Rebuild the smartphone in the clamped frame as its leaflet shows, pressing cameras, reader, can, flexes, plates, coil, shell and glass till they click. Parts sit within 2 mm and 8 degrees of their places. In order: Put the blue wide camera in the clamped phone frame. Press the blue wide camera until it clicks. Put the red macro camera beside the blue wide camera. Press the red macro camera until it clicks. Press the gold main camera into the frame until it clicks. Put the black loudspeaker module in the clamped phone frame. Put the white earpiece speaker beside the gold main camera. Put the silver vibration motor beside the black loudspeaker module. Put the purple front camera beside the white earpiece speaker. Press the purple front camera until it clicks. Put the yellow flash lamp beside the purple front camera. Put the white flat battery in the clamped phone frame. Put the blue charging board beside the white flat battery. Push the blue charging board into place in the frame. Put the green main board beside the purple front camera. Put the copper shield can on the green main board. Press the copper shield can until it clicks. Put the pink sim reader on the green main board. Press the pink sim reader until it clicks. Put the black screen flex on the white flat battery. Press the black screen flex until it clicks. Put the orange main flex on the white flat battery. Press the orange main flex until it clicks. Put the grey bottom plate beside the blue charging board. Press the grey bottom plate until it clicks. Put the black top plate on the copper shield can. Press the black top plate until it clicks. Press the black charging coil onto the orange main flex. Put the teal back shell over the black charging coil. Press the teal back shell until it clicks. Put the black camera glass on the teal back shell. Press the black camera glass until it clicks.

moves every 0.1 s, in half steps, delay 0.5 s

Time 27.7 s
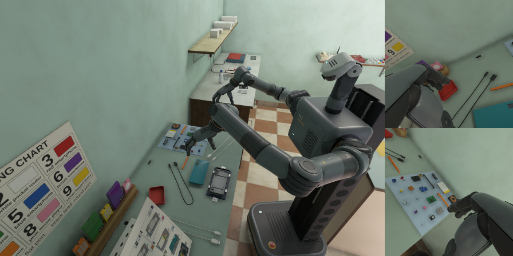C536 R547660540500600500400500495096t517487622i529606624m506607625r482607621e648656559 L507652428500600500600500505096t517513622i529394623m506393625r482393621e575611350

hold
R500496500 L500496500
R500486500e500486500 L500486500e500486500
R500474500e500472500 L500474500e500472500
R502462499e500464500 L502462499e500464500
R502454499e496460501 L502452499e500460500
R499450498e494456502 L500450500e500456500
R500456500e498458501 L500456500e500458500
R500460500e500460500 L500462500e500460500
R500462500e500460500 L500462500e500460500
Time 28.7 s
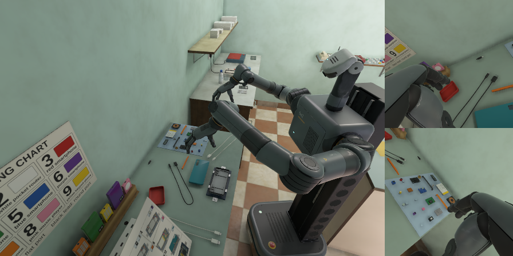C536 R547654540500600500400500495096t517487622i529606624m506607625r482607621e648651559 L507647428500600500600500505096t517513622i529394623m506393625r482393621e575606350

R500460500e500460500 L500460500e500460500
R500460500e500460500 L500458500e500460500
R500460500e500460500 L502460499e500460500
R502460499e502460499 L502462499e500460500
R502460499e502460499 L499460498e500460500
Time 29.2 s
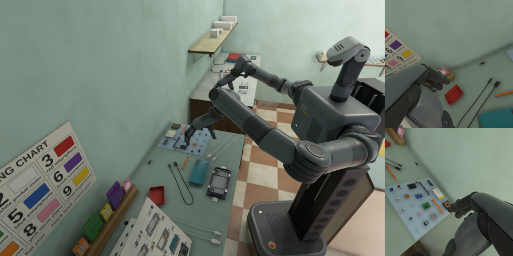C536 R547643540500600500400500495096t517487622i529606624m506607625r482607621e647641559 L507636428500600500600500505096t517513622i529394623m506393625r482393621e575596350

R500460500e500460500 L499460498e500460500
R500462500e500462500 L500460500e500460500
R500462500e500462500 L500462500e500462500
R500466500e502464499 L500468500e500464500
R500476500e506468498 L500476500e499468498
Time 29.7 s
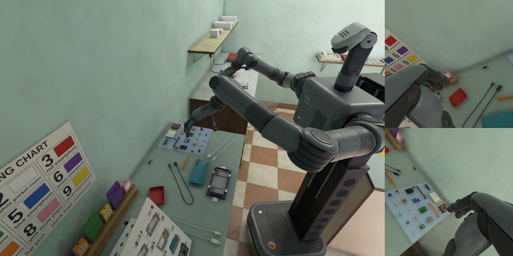C536 R547632540500600500400500495096t517487622i529606624m506607625r482607621e647630559 L507624428500600500600500505096t517513622i529394623m506393625r482393621e575585350

Re506482498
hold
L500500500
R500496500
hold
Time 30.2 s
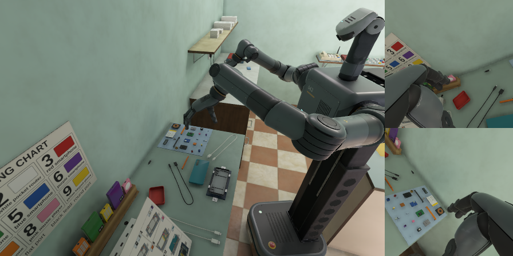C536 R547621540500600500400500495096t517487622i529606623m506607625r482607621e648618559 L507614428500600500600500505096t517513622i529394623m506393625r482393621e575573350

hold
B507500500
B520500500
B535500500
R485506499 B546500500
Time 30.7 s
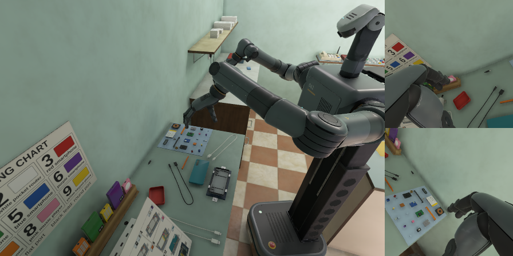C536 R547621540500600500400500495096t517487622i529606623m506607625r482607621e648617559 L507614428500600500600500505096t517513622i529394623m506393625r482393621e575572350

B551500500
B551500501
B545500501
B534500500
B518500500
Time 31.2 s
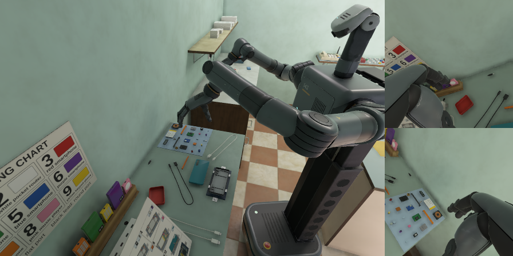C536 R538620540499600500400499495096t517487622i529606624m506607625r482607621e640617558 L498613428499600500600501505096t517513622i529394623m506393625r482393621e567572349

hold
hold
hold
hold
hold
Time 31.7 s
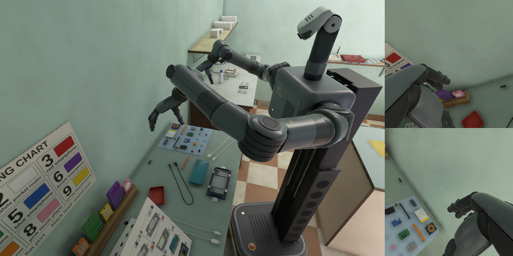C536 R511622538500600500400501495096t517487622i529606623m506607625r482607621e615617557 L471614426500600500600500505096t517513622i529394623m506393625r482393621e541572348

hold
hold
hold
hold
hold
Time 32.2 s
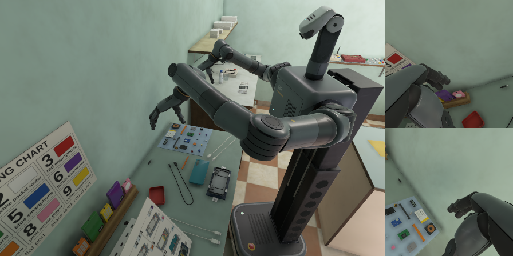C536 R513621538500600500400500495096t517487622i529606623m506607625r482607621e614617557 L473614426500600500600500505096t517513622i529394623m506393625r482393621e540572348

E508506
E528521
E549536
E556541
E542531
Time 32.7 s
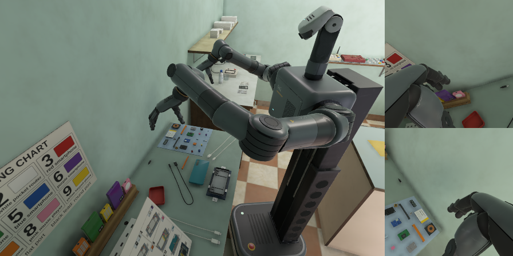C536 R513621538500600500400500495096t517487622i529606623m506607625r482607621e614617557 L473613426500600500600500505096t517513622i529394623m506393625r482393621e540572348

hold
hold
hold
hold
hold
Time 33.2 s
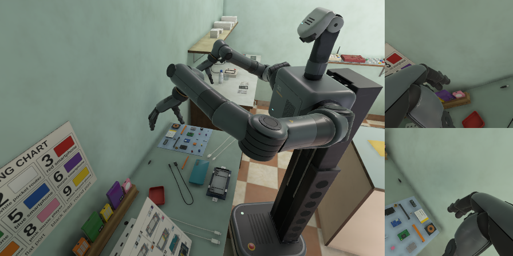C536 R513621538500600500400500495096t517487622i529606623m506607625r482607621e614617557 L472614426500600500600500505096t517513622i529394623m506393625r482393621e540572348

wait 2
Rm500495500r500499500
Rm500471496r502482501
Rm500447478r504452490
Ri500499500m500449461r505439462
Rm500470457r503458451
Rr501484464
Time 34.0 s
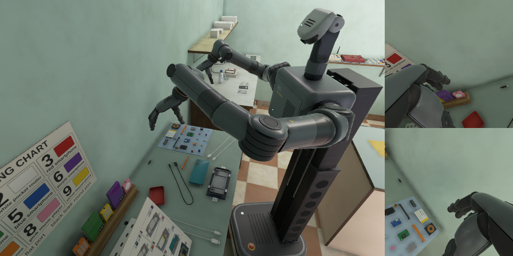C536 R512621538500600500400500495096t517487622i529606623m506607625r482607621e614617557 L472614426500600500600500505096t517513622i529394623m506393625r482393621e540572348

Rr500498482
Rm500499497r500500492
Rt500502501i499494502r500500495 Lt500498501i500502501m500502500r500502500
R500508494t500507502i499487502 L506506494t500496501i500504501m500505500r500505500
R499516486t500511502i499485499 L511512485m500505500r500505500
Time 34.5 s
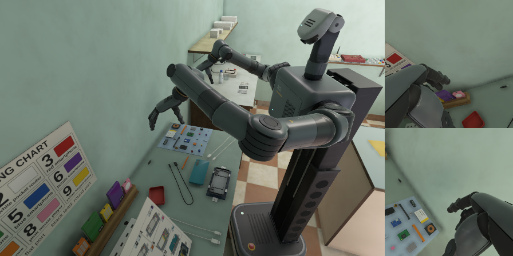C536 R512621538500600500400500495071t517487622i529605624m506545581r487541579e614617557 L472614426500600500600500505096t517513622i529394623m506393625r482393621e540572348

R501512488t500510501i499489497 L509510487t500496501i499506500m500505500r500505500
Rt500511498i499491490 Lt500492501i499506500m500505500r500505500
Rt500510493i499489485 Li499505500m500505500r500505500
Rt500511487i499490488 Li499506500m500505500r500505500
Rt500511486i499490494 Lt500497500i499506500m500505500r500505500
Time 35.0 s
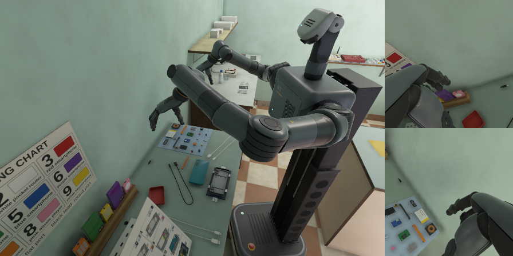C536 R512622537500600500400500495061t517491623i528595626m506544575r487540567e614617557 L473615425500600500600500505096t517510623i529397624m506397625r482397621e541572347

Rt500510491i499490499 Lt500497500i499505500m500505500r500505500
Rt500511496i499488500 Lt500497500i499505500m500505500r500505500
Rt500510499i499495500 L502500500502498500500t500497500i499505500m500505500r500505500
Rt500510499i499495499 L504504504508494497500t500497500i499505500m500505500r500505500
Rt500508500i500497500 L505510508512490495500t500497500i499505500m500505500r500505500
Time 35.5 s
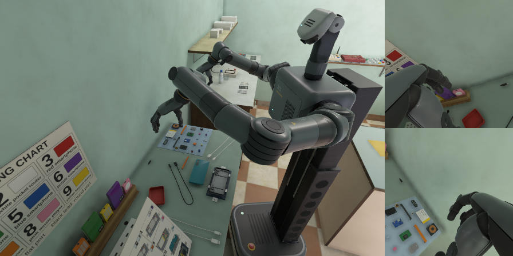C536 R512623536500600500400500495032t517511614i527576609m506544575r487540567e614618557 L474615424500600500600500505079t517501624i528407625m506404624r483405621e541573345

Rt500502500i500498500 L507512510518486493500t499497500i500505500m500505500r500505500
Rt501503497i499491496m500500498r500500498 L509516511523480490500t499497500i500505500m500505500r500505500e498530494
Rt500499500i500499500m500500499r500499500 L511520511529474488500t500497500i500505500m500505500r500505500e499538490
Rt500501500i500499500r500500501 L511522513533470484500t500497500i500505500m500505500r500505500e499540492
Rt499501501i500504502m500500501r500500501 L513522515537464482500t500497500i500505500m500505500r500505500e500544494
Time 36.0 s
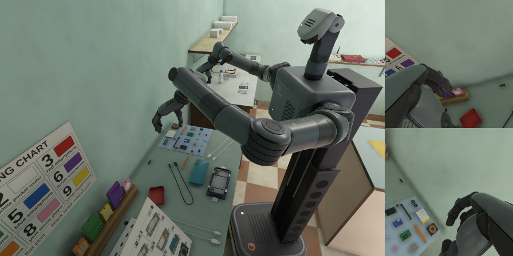C536 R512623536500600500400500495009t517528608i525563609m506544575r487540567e614618557 L475616425501600505600498509065t517496624i527416625m506413625r484413621e541574345

Rt500502500 L513522515539458477500t500497500i500505500m500505500r500505500e501550492
L513522511542454475500t500496500i500505500m500505500r500505500e505552490
L512524505544448471500t500496500i500505500m500505500r500505500e509556487
L512526499546442467500t500496500i500505500m500505500r500505500e513566487
L508522495548438463500t500495500i500505500m500505500r500505500e517564487
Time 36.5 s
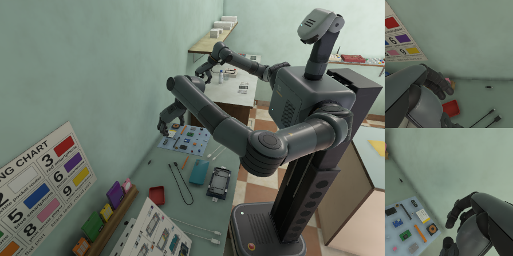C536 R512623536500600500400500495006t517529607i525560608m506544574r487540567e614618557 L477621429509595531594482529054t517492624i526423625m506420625r484420621e541581344

L507526490547434459500t500495500i500505500m500505500r500505500e523564484
L507526482547430455500t500494500i500505500m500505500r500505500e529570484
R500500500 L506528472545426451500t500494500i500505500m500505500r500505500e533572486
L506532462543422445500t500493500i500505500m500505500r500505500e539572487
L507534455542422441500t500493500i500505500m500505500r500505500e543570489
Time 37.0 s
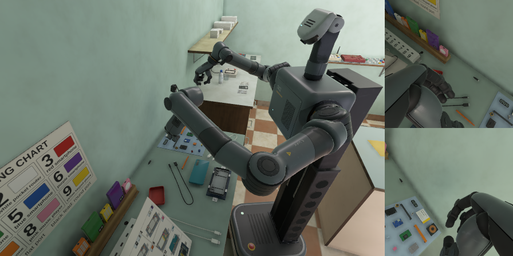C536 R512623536500600500400500495005t517531607i525562609m506544575r487540567e614618557 L481626432506570571562442553041t517487624i526431625m506428625r485428621e543597341

L511540447540422437500t500493500i500505500m500505500r500505500e549568489
L514544439538422435500t500493500i499505500m500505500r500505500e555566488
L518546433536420432500t500493500i499505500m500505500r500505500e561562490
L523548428534422430500t500493500i499506500m500505500r500505500e566558492
L531550426533424428500t500493500m500505500r500505500e570552492
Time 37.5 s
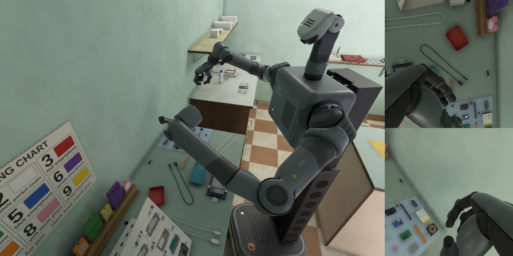C536 R512623536500600500400500495005t517531607i525562609m506544575r487540567e614618557 L481633426472539588489408537024t517478624i525439625m506436625r486436621e552616336

L537552423531426428500t500493500m500505500r500505500e572548493
L543550423529428428500t500493500m500504500e574544495
L547548425529432428500i500501500m500501500e574538497
L551544427527436428500t501489496i500506497m500503498r500501500e572530499
L554542430526440432500t502482493i499511496m500506498e572524499
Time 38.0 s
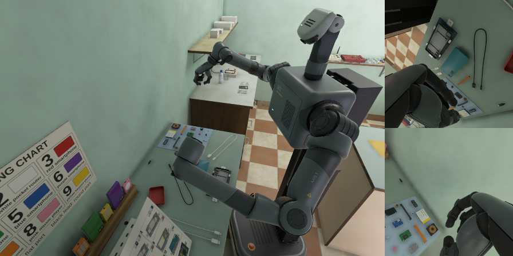C536 R512623536500600500400500495005t517531607i525562609m506544575r487540567e614618557 L485646407437542565429436472006t517467624i524446625m506444625r487444621e568633333

L556538434524442434500t504472486i499517492m500509496e570520499
L556532438524446438500t504475488i499516493e566516502
L554526442522452442500t502486494i499509496m500503498e562512504
L553522449521456449500t502494497i500505498m500501499e558508504
L549518453517460453500t501501499i500500499m500499500e554506503
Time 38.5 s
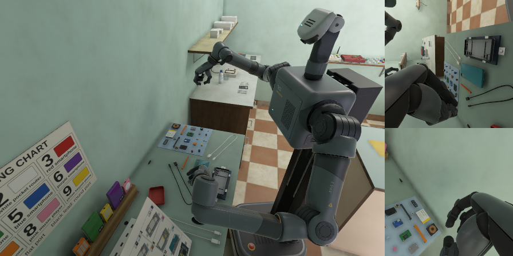C536 R512623536500600500400500495005t517531607i525562609m506544575r487540567e614618557 L499661383444574538449506414000t516458623i524448625m506449624r487448621e592646332

L545514459515466457500e546502503
L540512465516470463500t500499499e540500503
L534510470514474471500i500501500e536500504
L529506476511480477500e528500502
L521504483507486482500i500502500e520498501
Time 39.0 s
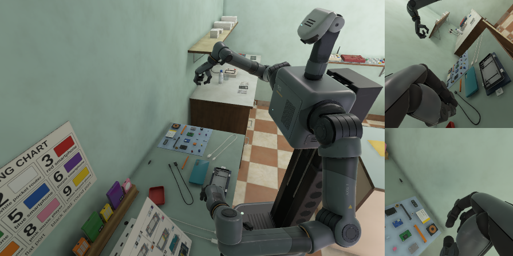C536 R512623536500600500400500495005t517531607i525562609m506544575r487540567e614618557 L515669367472589536504539408000t516458622i524448625m506450624r487448621e610649333

L513502489505490488500t500498500m500501500e512498501
L506502494502494494500e506500502
L502500498
hold
Li500502499
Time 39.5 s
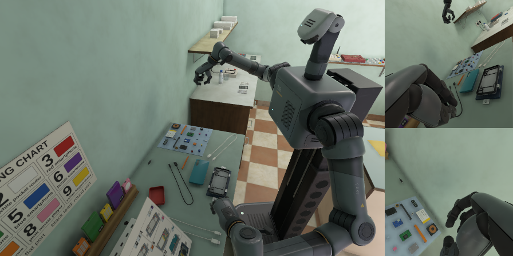C536 R512623536500600500400500495005t517531607i525562609m506544575r487540567e614618557 L524671359488590542535544417000t516459622i524448625m506449624r487448621e619649334

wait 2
R498506500500502500500
R496518504498506498500e498508496
R492536507496512494500e493520492
R490552507495518492500e493526490
R488566505495524492500e493532486
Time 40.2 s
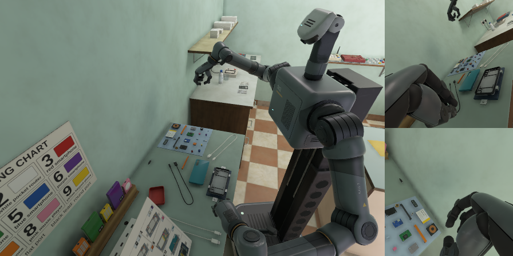C536 R512623536500600500400500495005t517531607i525562609m506544575r487540567e614618557 L525671359489590543539543419000t516459623i524448625m506450624r487448621e620649334

R486580501495528490500e493538482
R486592493497528490500e489542479
R487602481499528490500e488548475
R488608467499530490500e484552469 Lt501497500
R489606453501528492500e484552465
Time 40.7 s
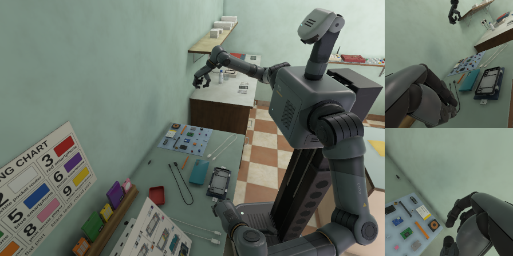C536 R511631537504600497400504503005t517531607i525562609m506544575r487540567e613621555 L525671359489590543538543419000t516459623i524448625m506450624r487448621e620649334

R492602438504524494500e482550463 Lt501497499
R493594424506520498500e481548459
R496584412508516499500e481546457 Li500503499
R498572404508512503500
R500558400507508508500
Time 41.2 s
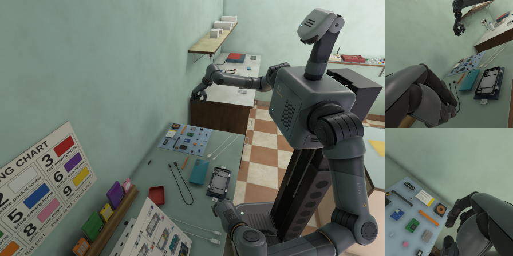C536 R507660532513599492407515533005t517531607i525562609m506544575r487540567e609636547 L525671359489590543539543419000t516459623i524448625m506450624r487448621e620649334

R502544402505504510500
R504532406505502512500e484526465
R505522416503500512500e486520473
R505514430503500510500e488516475
R507508445501500508500e493512480 L500500500
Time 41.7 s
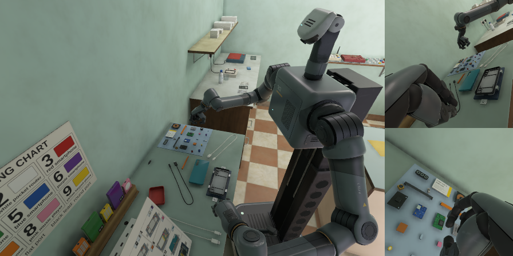C536 R506684509512599496413512548005t517531607i525562609m506544575r487540567e603648535 L525671359489590543539543419000t516459623i524448625m506450624r487448621e620649334

R504504464500498506500e495508488
R501502482e498504494
Re500500498
R500500500498500500500
hold
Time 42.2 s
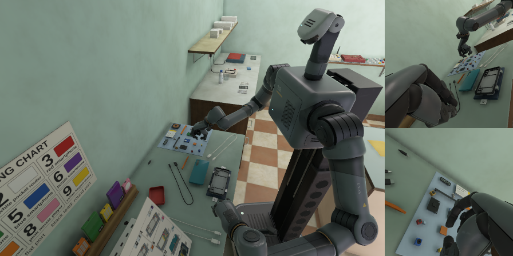C536 R506691488503600500413503550005t517531607i525562609m506544575r487540567e600653528 L525671358489590543539543419000t516459623i524448625m506450624r487448621e620649334

hold
R500510502
R500522502
R500536502 Lt500498499i500502499
R498546502
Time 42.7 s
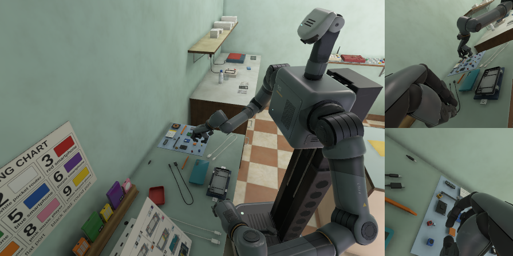C536 R507691483500600500413500549005t517531607i525562609m506544575r487540567e599654526 L525671359489590543538543419000t516459623i524448625m506450624r487448621e620649334

R498552504
R498550502e502502500 Li500502500
R500540502502502502500e498502500
R500526502
R500512500500500500500
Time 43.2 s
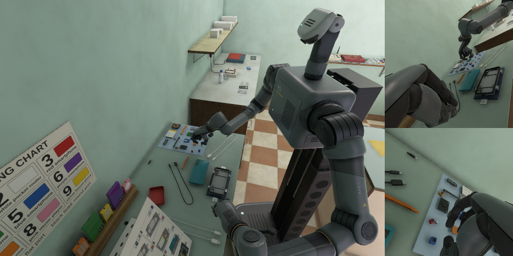C536 R507696483500600500413500549005t517531607i525562609m506544575r487540567e600655526 L525671358489590543538543419000t516459623i524448625m506450624r487448621e620649334

Li500502499
R500500500
hold
hold
R498500500
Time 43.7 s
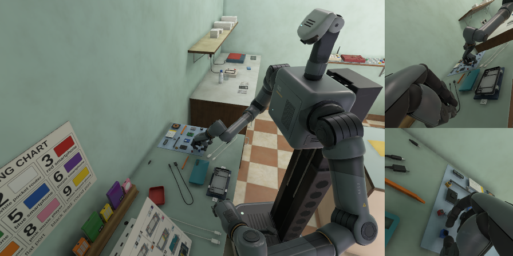C536 R506708484500600501413499550005t517531607i525562609m506544575r487540567e601655525 L525671358489590543539543419000t516459623i524448625m506450624r487448621e620649334

Lt501497500
R498500500
hold
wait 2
Rt500505500i500495500
hold
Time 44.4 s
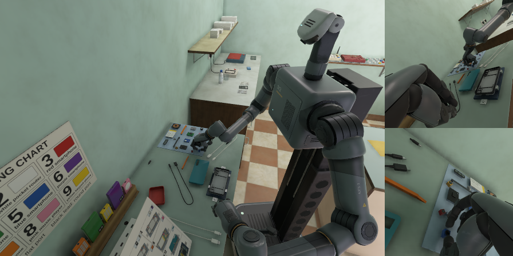C536 R506708484500600501413500550005t517531607i525562609m506544575r487540567e600655525 L525671358489590543538543419000t516459623i524448625m506450624r487448621e620649334

Ri500495500
Rt500498500i500499500
Rt500500499i500498498r500500499
Rt501502498i500497497m500500497r500500497
R500494500i500497498
R500482500t501503499i500497499m500500497r500500497
R507474488t501504499i500496499m500500497r500500497
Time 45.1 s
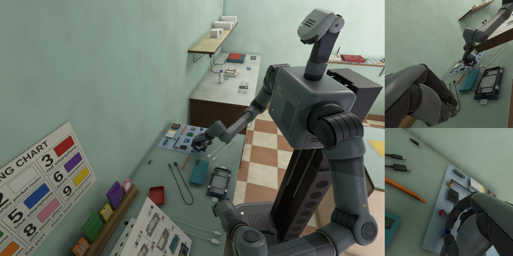C536 R506708484500600501413500550000t517534608i525558610m506544575r487540567e600656525 L525671358489590543538543419000t516459623i524448625m506450624r487448621e620649334

R516470467m500500497r500500497
R528474444t501506498i500495498m500500497r500500497
R539486423i500494497m500500497r500500497
R546496413m500500497e501518460
R548498409m500500497r500501498e497516456
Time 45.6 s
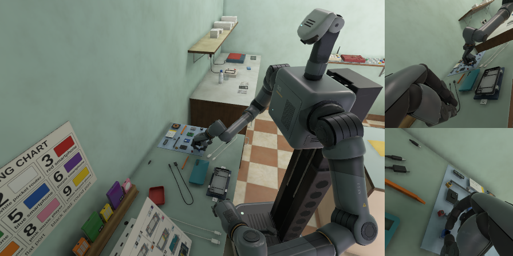C536 R506706484500600501413500550000t517534607i525557608m506544572r487540564e600655525 L525671358489590543539543419000t516459623i524448625m506450624r487448621e620649334

R548498409e499518450
R546498411t501507497m500501498r500501499e501518446
R543500417e499514448
R537502427r500501499e499510454 Lt500498499
R527508448e500508466
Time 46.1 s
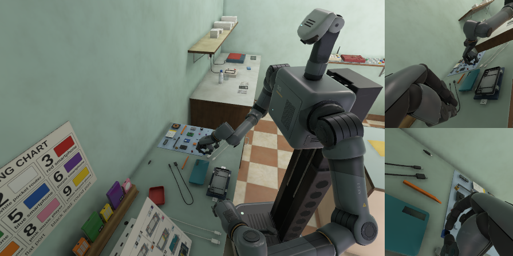C536 R516701464500600501413499550000t517534608i525556609m506544566r487540559e601660515 L525671358489590543538543419000t516459623i524448625m506450624r487448621e620649334

R514516471
R505516490
R502508498
hold
hold
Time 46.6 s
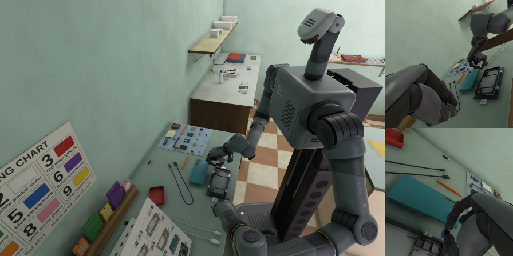C536 R527701444500600501413499550000t517534608i525556609m506545564r487542557e601663504 L525671358489590543538543419000t516459623i524448625m506450624r487448621e620649334

R500502500498500496500
R500504500496500494500
R500506502496500494500
R500506502
R500506500
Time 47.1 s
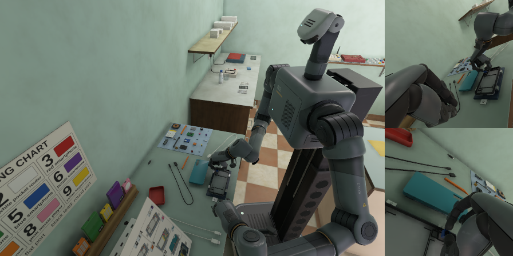C536 R529704440500600501413499550000t517534608i525556609m506545564r487542557e601664501 L525671359489590543538543419000t516459623i524448625m506450624r487448621e620649334

R500506500 Lt501497499
R500504500
R500504500
R500504500
hold
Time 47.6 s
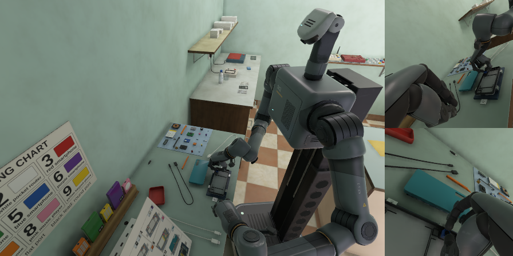C536 R529705440504600498413504550000t517534608i525556609m506545564r487542557e601664501 L525671358489590543538543419000t516459623i524448625m506450624r487448621e620649334

hold
R500508500500498500500
R500516500500498502500
R500522502
R500526502
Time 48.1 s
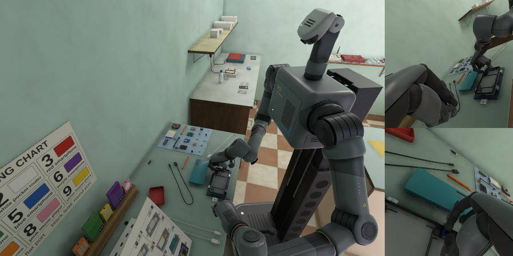C536 R529706440504600498413504550000t517534608i525556609m506545564r487542557e601664501 L525671358489590543538543419000t516459623i524448625m506450624r487448621e620649334

hold
R502522502
R502510502
R502498502
R500496500
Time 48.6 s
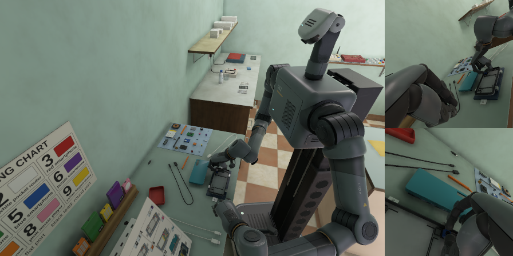C536 R529707439501600498413502549001t517533607i525556607m506545564r487542557e601664502 L526671359489590543538543419000t516459623i524448625m506450624r487448621e620649334

hold
hold
hold
R500500502t501505498i500495497
Rt500502499i500498499
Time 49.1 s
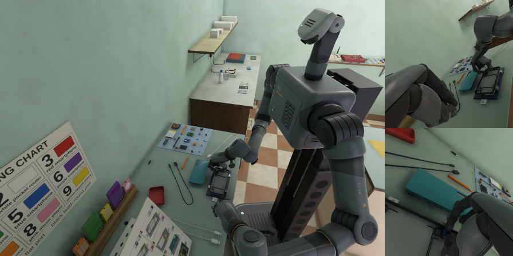C536 R529706439503600498413503549000t517534607i525556609m506545564r487542557e602664501 L525672358489590543539543419000t516459623i524448625m506450624r487448621e620649334

Rt500499500i500501500 Lt500498499
Rt500498500i500502500
R500500500t500497500i500503500
Rt500498500i500503500m500499503r500499503
Rm500499507r500499505
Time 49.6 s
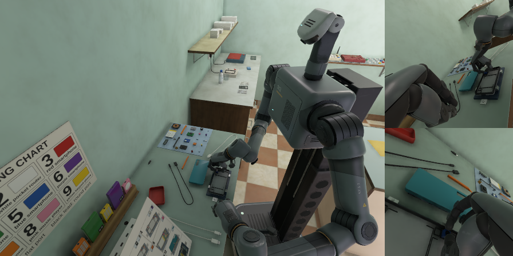C536 R529706440503600498413503549000t517534607i525557609m506545564r487542557e602664502 L525671358489590543539543419000t516459623i524448625m506450624r487448621e620649334

Rm500499507r500498506
Ri500501500m500500506r500499506
R500494500m500500504
R500488500m500500503r500500503
R500490500 Lt501497499
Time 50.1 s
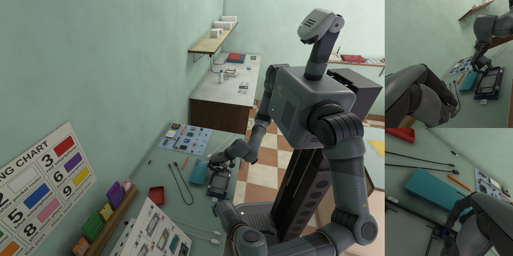C536 R529706440503600498413503549004t517532607i525560609m506544567r487541560e602664501 L525671358489590543539543419000t516459623i524448625m506450624r487448621e620649334

hold
Li500503499
Lt500497500
Rt501503500i500497500
R500500500502498504500t501505500i500495500
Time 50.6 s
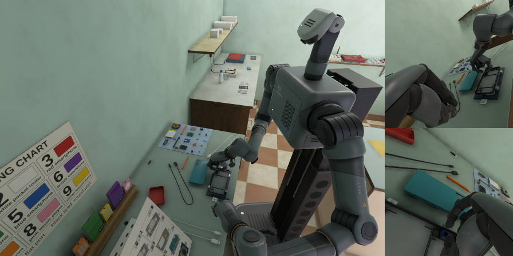C536 R529705440503600498413503549004t517531607i525561609m506543574r487540566e602664501 L525671358489590543538543419000t516459623i524448625m506450624r487448621e620649334

R502500500506496506500
R502502500t500503500i500495500
R500506500t500503500i500495500
R500512500t500503500i500495500e494498506
R500516500t500503500
R500520502t500503501
R502526502
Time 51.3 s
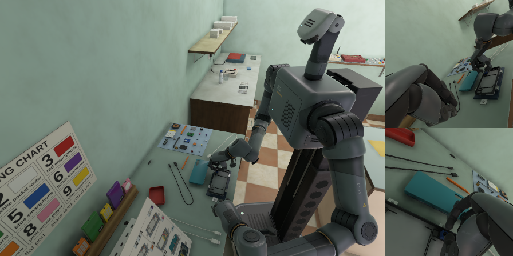C536 R529704440500600501412500548000t518536607i525556609m506544575r487540566e601664502 L525671358489590543538543419000t516459623i524448625m506450624r487448621e620649334

R502526504
R502522504t500502501
R500510504
R500494504
R500486504t500498501i500500501
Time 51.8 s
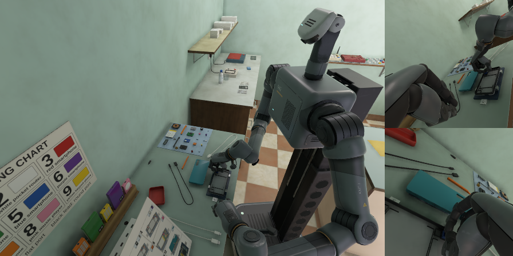C536 R529706439499600501412499548000t518539607i524551608m506544575r487540566e600663502 L525671358489590543538543419000t516459623i524448625m506450624r487448621e620649334

R502482502t501502499i500496498m500500499
R502488500t501505497i500494496m500500497r500500497
Rt501507497i500493496
Rt501506497m500500497r500500497
Rm500500497r500500497
